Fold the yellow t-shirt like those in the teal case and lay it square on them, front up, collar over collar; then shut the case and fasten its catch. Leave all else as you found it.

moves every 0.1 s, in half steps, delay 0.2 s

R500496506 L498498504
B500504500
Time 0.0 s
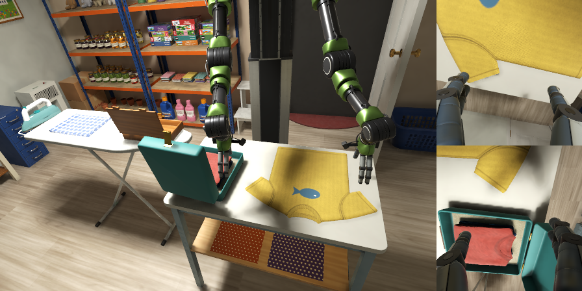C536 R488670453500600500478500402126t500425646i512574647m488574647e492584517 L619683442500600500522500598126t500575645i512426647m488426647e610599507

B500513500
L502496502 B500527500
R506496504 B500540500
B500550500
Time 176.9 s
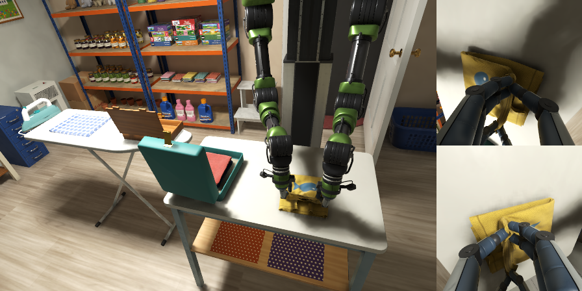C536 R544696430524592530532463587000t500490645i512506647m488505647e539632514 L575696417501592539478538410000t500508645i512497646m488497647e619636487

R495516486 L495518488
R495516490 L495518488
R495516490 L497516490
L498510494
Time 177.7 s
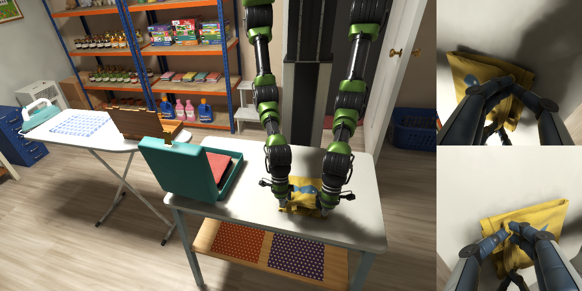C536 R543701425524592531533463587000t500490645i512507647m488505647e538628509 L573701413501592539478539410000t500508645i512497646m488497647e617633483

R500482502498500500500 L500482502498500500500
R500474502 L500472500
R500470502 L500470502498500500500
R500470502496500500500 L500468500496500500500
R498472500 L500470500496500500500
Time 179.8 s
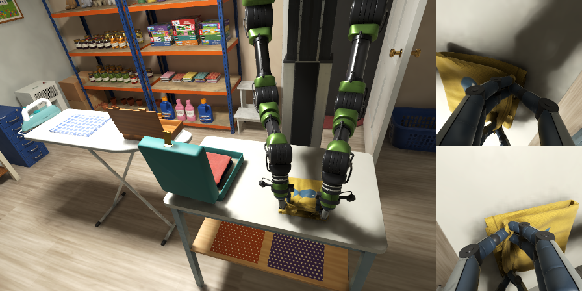C536 R542701422521595521534473590000t500490645i512506647m488505647e539631512 L572701409498595530477529407000t500508645i512497646m488497647e618635485

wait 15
R498500498498500500500t500509496m500492496 L500498500498500500500t500483491i500512494m500515492
R498500496496500502500t500501498i500501499m500501498 L498498496494500502500t500494495i500502497m500504496
R498500494494500502500t500487500i500515500m500515500 L498498494492500503500t500512500i500484500m500486499
R498498494492500503500t500479500i500523500m500523500 L498498494492500503500t500523501i500480501m500474500
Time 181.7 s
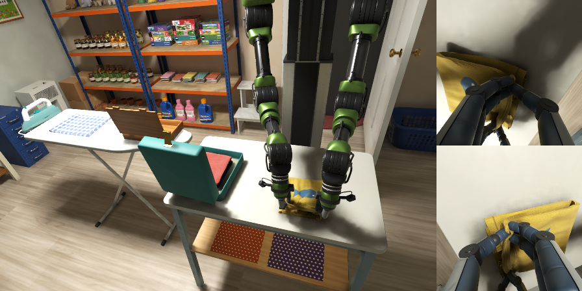C536 R542702422521596521534473590000t500490645i512507647m488506647e539631513 L572701408498596529477528407000t500508644i512496646m488496647e618635485

R498498494492500503500t500479501i500522500m500524500 L498498496492500503500t500525502i500473501m500473500
R498498494490500503500t500487500i500514500m500515500 L498498496492500503500t500516501i500482501m500482500
R498498494492500503500t500496500i500506500 L498498496492500505500t500506500i500490500m500493500
R498498494492500503500m500502500 L498498496492500505500
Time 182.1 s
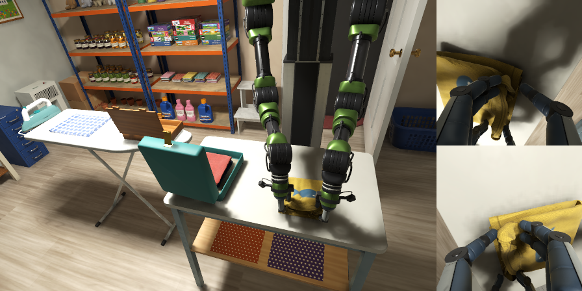C536 R541702421519597516534478591043t500469646i512529647m488529647e539632514 L572701407496597525476523406042t500531645i512472646m488471646e618636486

R496496494492500503500 L498498496492500503500
R498498494490500503500 L498498496490500503500
R498498494490500503500 L498498496490500503500
R498498496490500505500 L498498498490500503500
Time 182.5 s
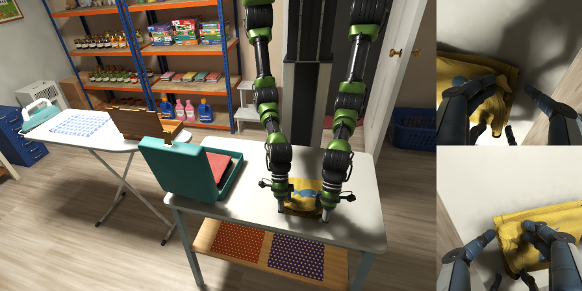C536 R540702419518598512534483592045t500468646i512530647m488531647e539633515 L571701406495598520476518405045t500532645i512469646m488470646e619637488

R498496496492500505500 L498496498492500503500
R498494496492500503500 L498496498492500503500
R498494496492500503500 L498496498492500505500
R498496496490500503500 L498496498490500505500
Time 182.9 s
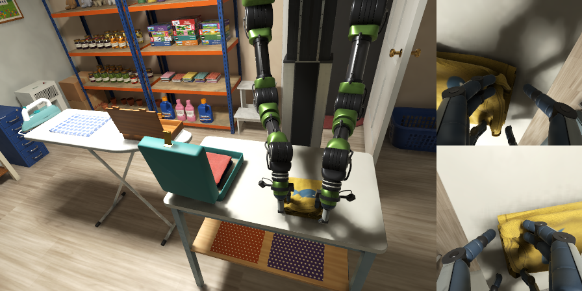C536 R540701418516599507535488593045t500468646i512531647m488531647e539634517 L571701405493599515475513404045t500532645i512469646m488470646e620638490

R498496496490500503500 L498494496490500505500
R498496496490500503500 L500494498492500503500
hold
L500496500496500500500
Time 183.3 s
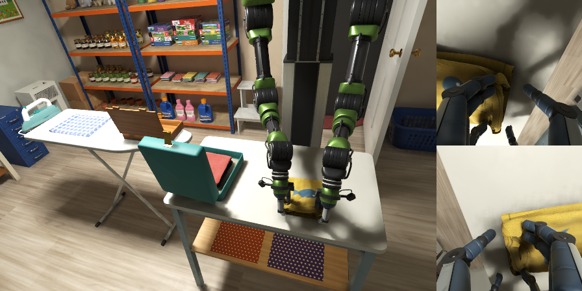C536 R540701417514599502535493594045t500468646i512531647m488531647e539635519 L570701404491599510475508403045t500532645i512469646m488470646e621640492

hold
R500498502
hold
hold
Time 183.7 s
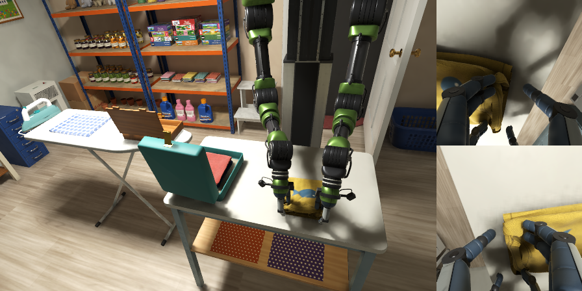C536 R539701416514599501535495594045t500468646i512531647m488531647e540636519 L570700404490599509475506403045t500532645i512469646m488470646e621640492

L498496504498500502500
R500498504498500502500 L498494504
R502498504 L496492504496500504500
R502500504496500502500 L494490506494500504500
R502500504 L490490507492500507500
R502502506496500502500 L489490509490500507500
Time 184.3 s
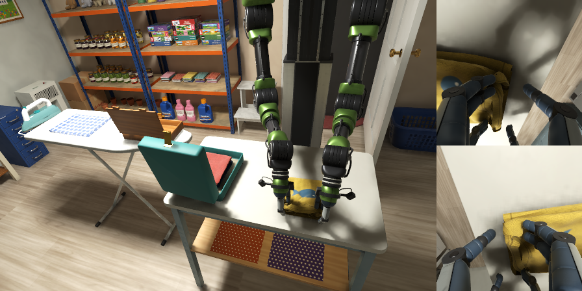C536 R540701417513599500535496594045t500468646i512531647m488531647e540636520 L570700404489599508475505403045t500532645i512469646m488470646e622641493

R502502506496500502500 L485490507489500509500
R502502506496500502500 L483494507489500509500
R502504504496500500500 L479498508489500509500
R502506504496500500500 L475502508489502509500
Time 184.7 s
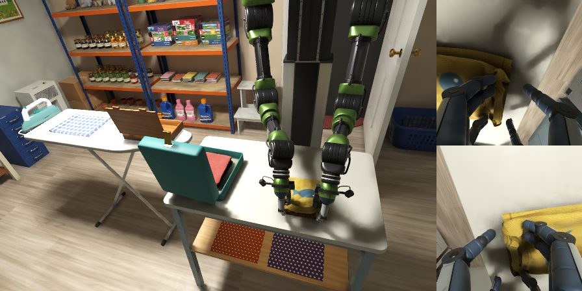C536 R540701417512599498535498594045t500468646i512531647m488531647e540637521 L568698405485599502475498403045t500532645i512469646m488470646e623643497

R502510504 L475504508488502507500
R502512504 L478506506490500505500
R500510504 L484510505492500505500
R500510502 L488514503
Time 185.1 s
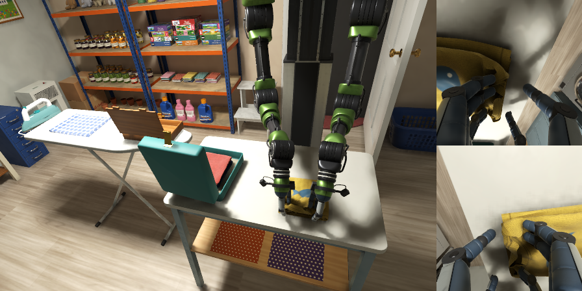C536 R540703417511599496535500594045t500468646i512531647m488531647e540638522 L563699406480598496474491404045t500532645i512469646m488470646e623644500

R500508502 L494520502
L496520500
R500504504 L498516502
Li500501500
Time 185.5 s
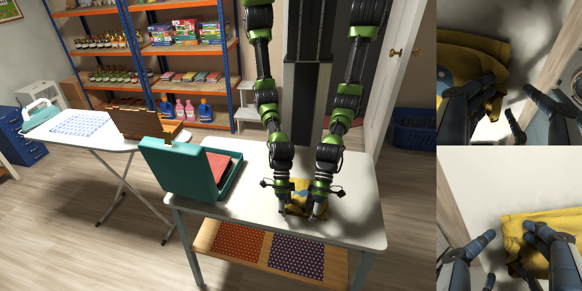C536 R540704417511599496535500594045t500468646i512531647m488531647e540638522 L562701406479597494475488404045t500532645i512469646m488470646e623644500

Rm500499500
R500502502 Li500501501
hold
Rm500500499 Li500500501
R500502502 Li500500501
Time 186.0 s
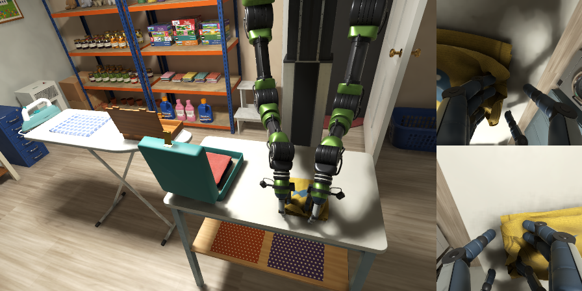C536 R540704417511599496535500594045t500468646i512530647m488530647e540638522 L561703406479597494475488404045t500532645i512470646m488470646e623644500

R500504502
hold
hold
hold
R500504502m500500501
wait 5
Li500499500
Rm500499500
L500500502
hold
Li500500501
L500502502
hold
hold
L502502500
L508502495
L513502491498498500500
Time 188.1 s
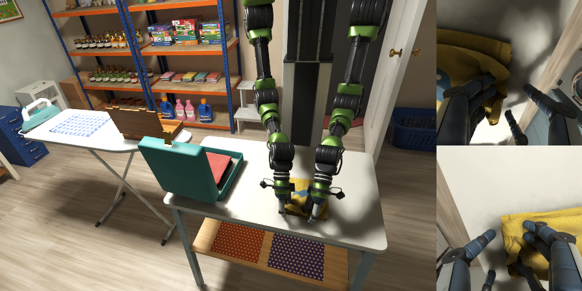C536 R540705417511599496535499594045t500468646i512531646m488530647e540638522 L561703406479597494475488404045t500532645i512470647m488470646e623644500

L515502489
L517504489
L517504489500498500500
L519502488
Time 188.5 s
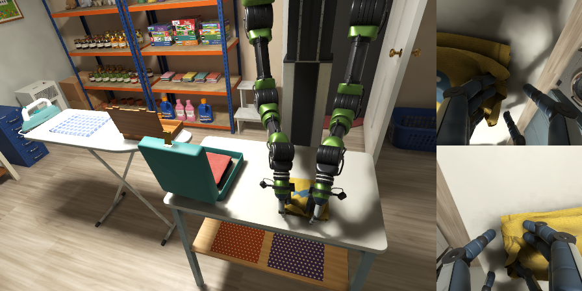C536 R540705417511599496535499594045t500468646i512530646m488530647e540638522 L563703404479597493475488404045t500532645i512469647m488470646e623644499

L519502488
Ri500500501 L519504490
Rm500500499 L519504490
L519504488500498500500
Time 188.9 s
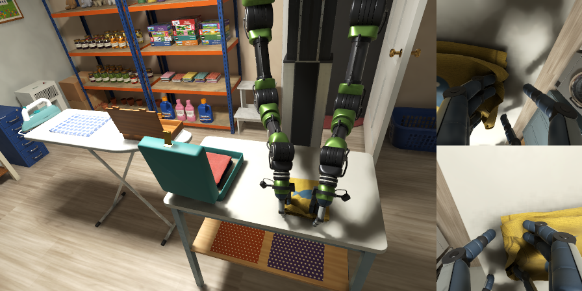C536 R540705417511599496535499594045t500468646i512531646m488530647e540638522 L566703402478597493476488404045t500532645i512469647m488470646e624644498

L519504488i500500499
L519504488
Ri500501501 L519504488
Rm500500501 L519504488i500501500
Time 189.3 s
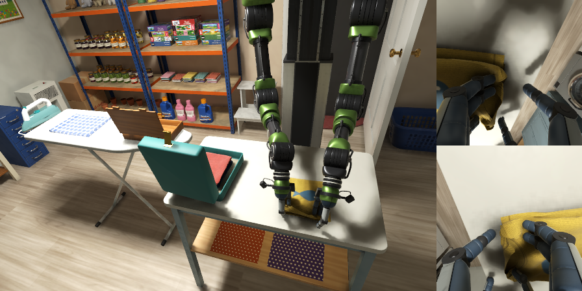C536 R540705417511599496535499594044t500468646i512530647m488530646e540638522 L568703400478597493477488403045t500532645i512469646m488470646e625643497

L519504488
R500506504 L519502488500498498500i500501501
L519502488
R500504504 L519502488
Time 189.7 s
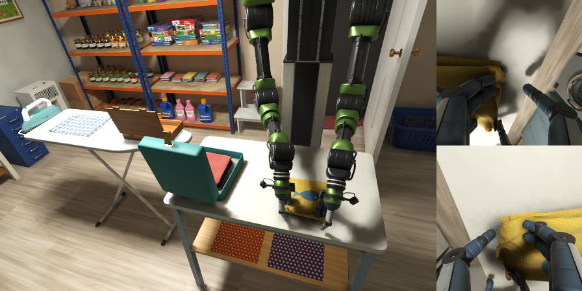C536 R540705417511599496535499594045t500468646i512530647m488530646e540637522 L571703398478597493477488403045t500532645i512470646m488470646e625643496

Rm500501500 L519504488498498500500m500500501
R500506502i500501500 L517504489
hold
hold
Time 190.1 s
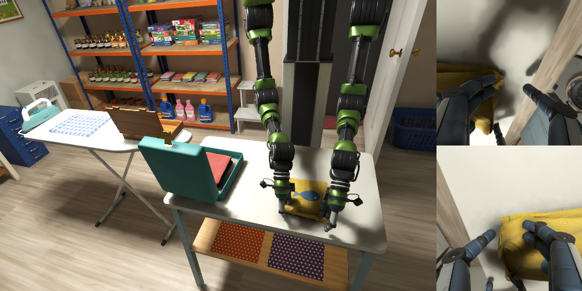C536 R540705417511599496535499594044t500468646i512530647m488530647e540638522 L574703396479597493479489403045t500532645i512469647m488469647e626643495

R500504504
hold
Lm500500499
Ri500501501 L500498502500500500500m500501499
Rm500501501 L502494500
L504490500500502498500
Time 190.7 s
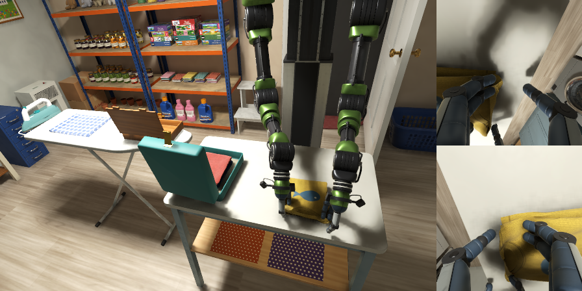C536 R541705417511599496535499594045t500468646i512530646m488530646e540638522 L574703396479597493479488403045t500532645i512469647m488469647e626642495

L504486500502502498500
Rm500501500 L504480500
L502478502504500498500
L500478504504502496500
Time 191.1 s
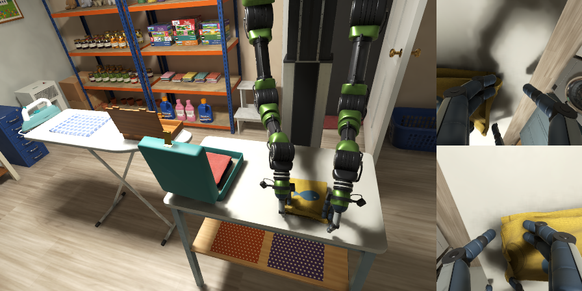C536 R540705417511599496535499594045t500468646i512531646m488530647e540638522 L575702395479598494478489403045t500532645i512470647m488470646e626642495

L495478510506502494500
L491480519506502494500
L488484525507502491500
L488488529507502491500
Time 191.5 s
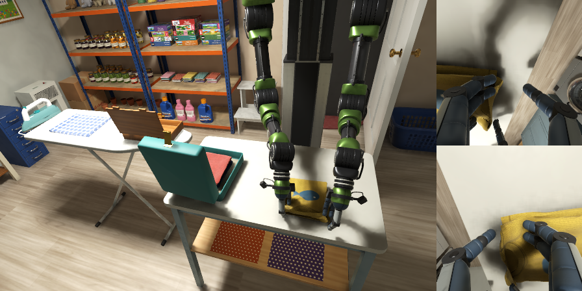C536 R540705417511599496535499594045t500468646i512531646m488530647e540638522 L575699396481598496477492403045t500532645i512470647m488470646e625642494

L486494529508502493500
L488498527508502493500
L490502525
L492502521506502496500
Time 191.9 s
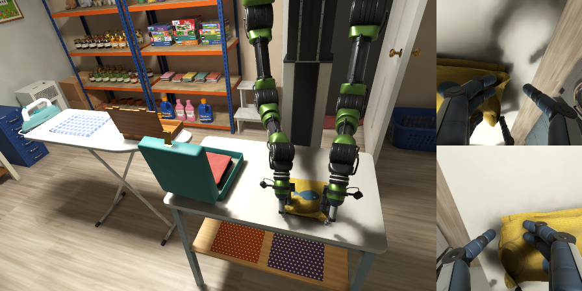C536 R540705417511599496535499594045t500468646i512531646m488530647e540638522 L573697401486599500476497403045t500532645i512470647m488470646e624642495

L491502519504502496500
Ri500500501 L493502515504502496500
L495502510
hold
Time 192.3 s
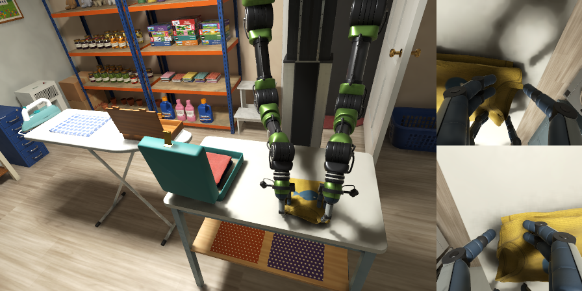C536 R540705417511599496535499594045t500468646i512531646m488530647e540638522 L571697404488599503475500403045t500532645i512470647m488470646e623642496

Rm500501500
L500500502
hold
Ri500501501
Lt500502500i500498500m500498500
L500500500t500507500i500492500m500493500
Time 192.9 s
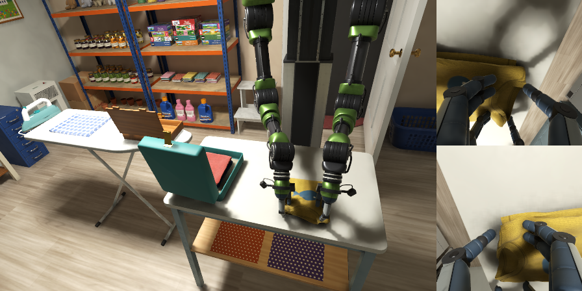C536 R540705417511599496535499594045t500468646i512530647m488531647e540638522 L571698405489599504475501403045t500532645i512470647m488470646e623642496

L502504500
L502508498500500502500
L504512498
L504516498
L504518500
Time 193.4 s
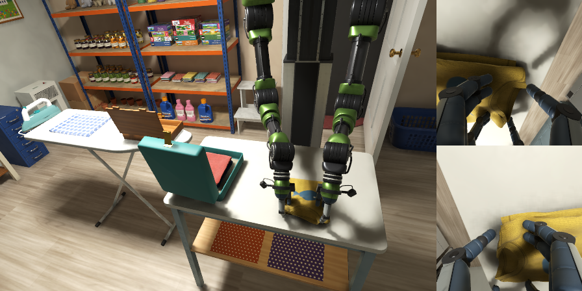C536 R540705417511599496535499594045t500468646i512530647m488531647e540638522 L571699404489599504475501403058t500538645i512463647m488464646e623642495

L502520502
L502520502
L502518502
L500516500
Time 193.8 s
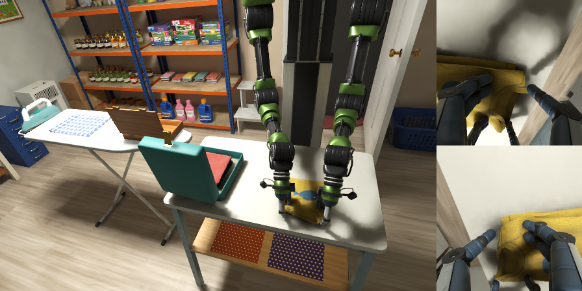C536 R540705417511599496535499594045t500468646i512530647m488531647e540638522 L572702404488599504475501403058t500539645i512462647m488463646e623642495

L500510500
hold
Ri500501500
L500502502i500501500m500499501
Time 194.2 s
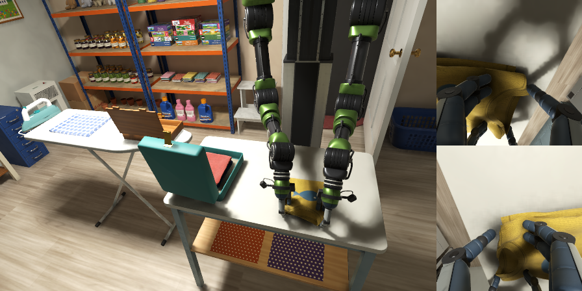C536 R540705417511599496535499594045t500468646i512530647m488531647e540638522 L572704404489599505475501403059t500539645i512462647m488463646e623642495

hold
Rm500501500
hold
Ri500501501
L500504502
hold
hold
L500504502i500502500m500500499
hold
hold
Lm500499500
hold
Li500502501
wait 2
R500506502500500500500 L500504502500500500500
R500506502504500500500 L500506502504500500500m500499501
R500508502508500497500 L500506500506500498500
R498506502512500495500 L500506500508500497500
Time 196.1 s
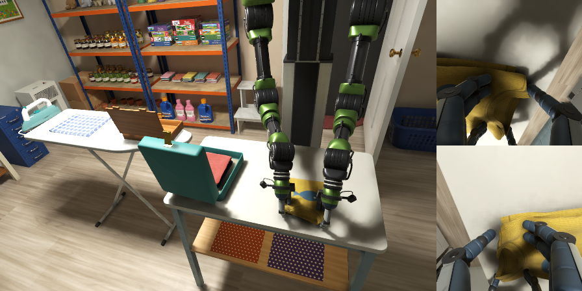C536 R540705417511599496535499594045t500468646i512530646m488531646e540637521 L572705404489599505475502403059t500539645i512462647m488462646e623641494

R498506500512500495500i500502501 L500506500508500497500
R498506502512500495500 L500506502508500497500
R500506502510500497500 L500504502506500498500m500501500
hold
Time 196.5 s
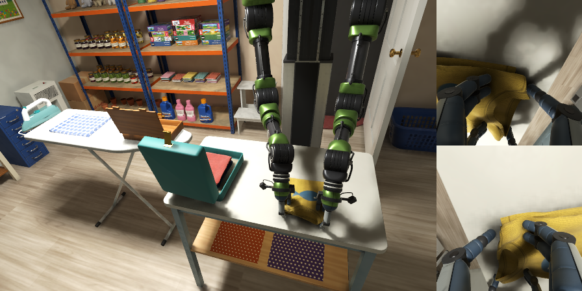C536 R540705417514599503535493593045t500468646i512530646m488531646e540634517 L572705404490599510475507403059t500539645i512462647m488462647e621639491

hold
Rm500500501
hold
hold
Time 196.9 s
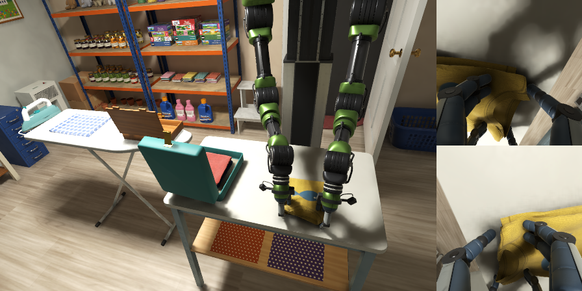C536 R540705417515599506535489593045t500469645i512531647m488530647e540633515 L572705404492599512475510404059t500539645i512463647m488462647e621639490

Rt500504500i500496501m500496500 Lt500496500i500505500m500504500
R500504506502500498500t500505500i500495500m500494500 L500504504500500500500t500495501m500505500
R503504508t500505500i500495500 L501504508502498500500i500505500m500505500
R503504510504500498500t500505500i500494500m500494500 L501504510t500495500i500505500m500505500
R503504510504500498500t500505500i500495500m500494499 L501504510504500500500t500494500i500505500m500506500
R503504510504500498500t500505500i500495500m500494499 L501504510i500505500m500506500
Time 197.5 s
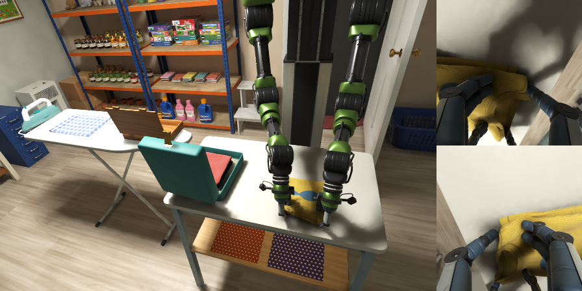C536 R541705418516599507535488593036t500473645i512527647m488526647e539633515 L572705404492599513476511404052t500534646i512465647m488466647e621639490

R503504510504500498500t500505500i500495500m500494500 L503504510504500498500t500495500i500505500m500506500
R503504510506500498500t500505500i500495500m500495500 L503504512504500498500t500494500i500505500m500506500
R503504510508500497500t500505500i500495500m500495500 L503504512504500498500i500505500m500506500
R503504510508500497500t500505500i500495500m500494500 L501504512504500498500t500494500i500505500m500506500
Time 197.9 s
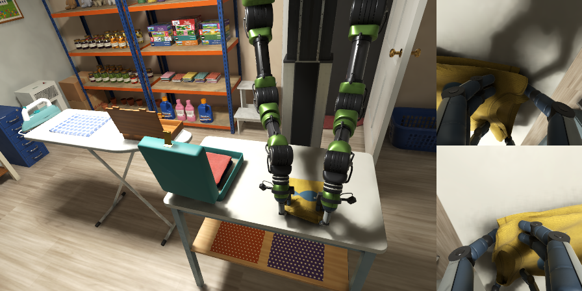C536 R541705419517598510535485593025t500479645i512522646m488521647e539633515 L572705405492599515476512404041t500529646i512469647m488471647e621639490

R503504510510500497500t500505500i500495500m500494500 L501504512506500498500t500495500i500505500m500506499
R503504510510500495500t500505500i500495500m500494500 L501504512t500495500i500505500m500507499
R503504510510498495500t500505500i500496500m500494499 L503504510506500500500t500495500i500505500m500506499
R503504512t500505500i500496500m500493499 L503504510508500497500t500495500i500505500m500505500
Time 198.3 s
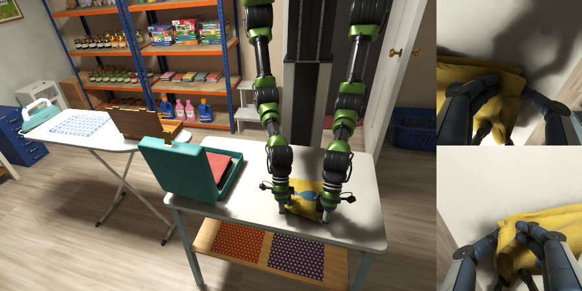C536 R541705420518597514534480592015t500484646i512517646m488516647e539631513 L572705407494598517476515404029t500522646i512474646m488477647e620639490

R503502512t500505500i500496500 L503504510510500497500t500495500m500505500
R503502510502500500500t500506500i500496501m500494500 L503504512510500495500t500495500i500504500m500505500
R503504508t500506499i500496500m500494499 L501504512510500497500t500495500i500504500m500506500
Rt500502499i500495500m500493499 L503502512510500497500t500495500i500504501m500506500
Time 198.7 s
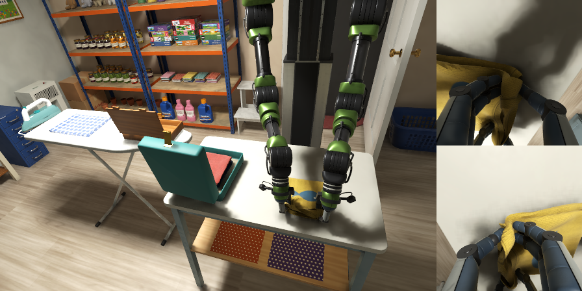C536 R542705421520596518533476591007t500488646i512513646m488511647e539631512 L573705408495598521476520405020t500517646i512479646m488482647e620638489

Ri500494500m500492499 L503502512508500497500t500494500i500504501m500506500
Rm500498499 L503502510t500494499i500505500m500507499
R500506506t500507498i500497499m500495498 L501502510t500494499i500506499m500507499
Rt500514494i500492496m500490495 L501504508t500499499i500506499m500507499
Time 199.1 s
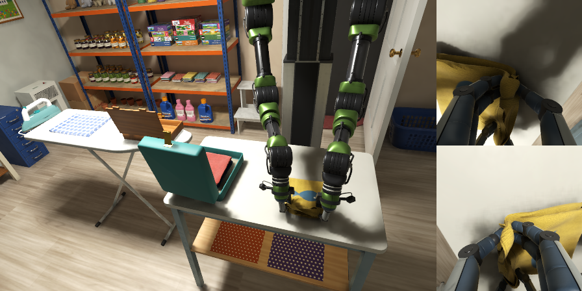C536 R542705421520596518534476591006t500487647i512511647m488509648e539631512 L573705409496596526476525406011t500513646i512483647m488486648e619637488

Rt500520491i500488494m500485493 Li500506500m500507499
Rt500520490i500486494m500484493 Lm500502499
Li500506500
Lt500495498i500504498m500505498
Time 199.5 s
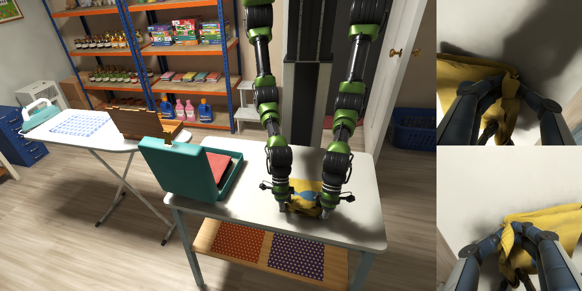C536 R542705422520596518534476591003t500489646i512510646m488508647e539631512 L573705410497596526476525406010t500514646i512486647m488489648e619637488

Lt500488495i500508496m500511496
Lt500483492i500513494m500515494
Lt500482491i500514494m500516493
hold
Lt500485493
hold
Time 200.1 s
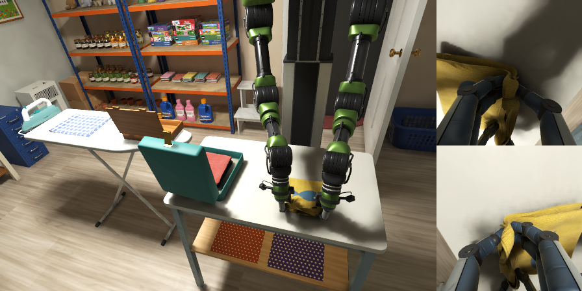C536 R542705422520596518534476591003t500489646i512510646m488508647e539631512 L573705410497596527476525406004t500510644i512487646m488490647e619637488

hold
R500500504 L502498502
R500494506 L502492502
R502486506 L502486504
R502480506 L500480504
R502472506i500488495 L500472506
R501468508 L501466508
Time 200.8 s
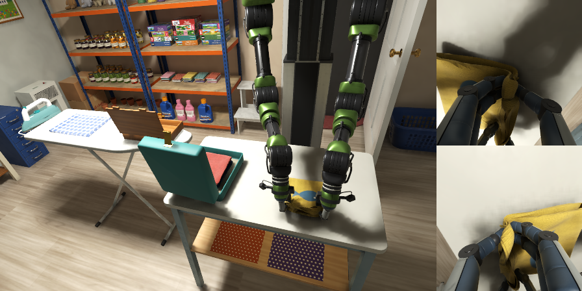C536 R542704422520596518534476591002t500489646i512509646m488508647e539632514 L573704410497596527476525406004t500510644i512488646m488490647e620638489

R501462508 L503462508500502500500
R503460510500500502500 L503460510
R503458510498500502500 L501458510498502500500
R501458512 L501458512498500500500
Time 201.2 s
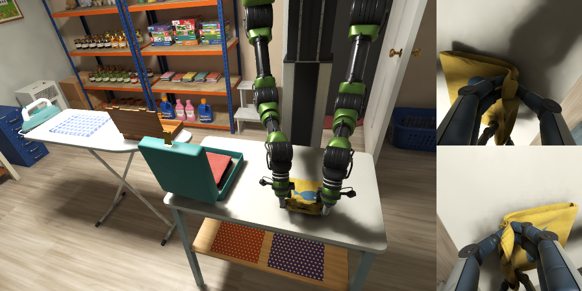C536 R542699423520596518534476591002t500489646i512509646m488508647e539633515 L573699411497596526476525406003t500510644i512488646m488490647e620638490

R501458514 L499458514
R499460516498500500500 L501460514498500500500
R499464516 L499464516498500500500
R499468514498500500500 L501468514
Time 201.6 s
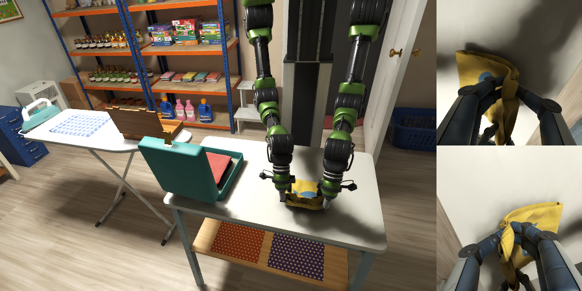C536 R542692424519597517534477591002t500489646i512509646m488508647e539635518 L574692413497597525476524406003t500510644i512488646m488490647e621640492

R499472514498500500500 L499472514498500500500
R499476512 L501476512
R499480512 L499480512
R501484510 L501484510
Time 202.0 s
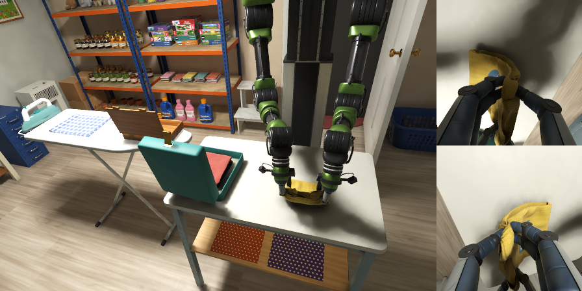C536 R542687426519597516534479592002t500489646i512509646m488508647e539637521 L573687415496597524476523406003t500510644i512488646m488490647e621641493

R500488506
R500494504 L500494504
hold
hold
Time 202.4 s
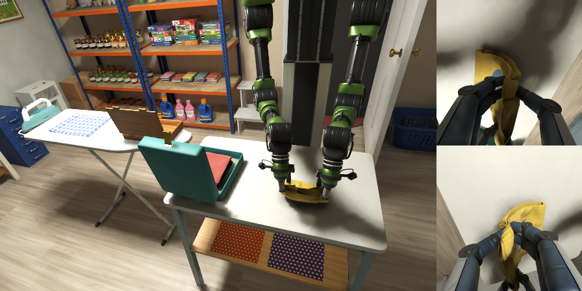C536 R542685428519597516534479592002t500489646i512509646m488508647e539637521 L574685416497597524476522406003t500510644i512488646m488490647e621641494

R500498502498500502500
L500498502498500502500
hold
hold
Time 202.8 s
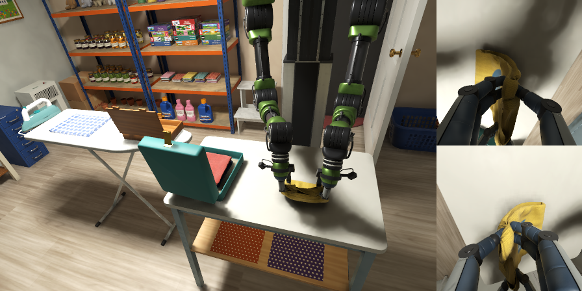C536 R542684428518597515534479592002t500489646i512509646m488508647e540637521 L573684416496597524475522406003t500510644i512488646m488490647e621641494

hold
R501490508 L500490506
R501482512 L501482512
R501472518498502500500 L501472518
R502468520 L502468522498500500500
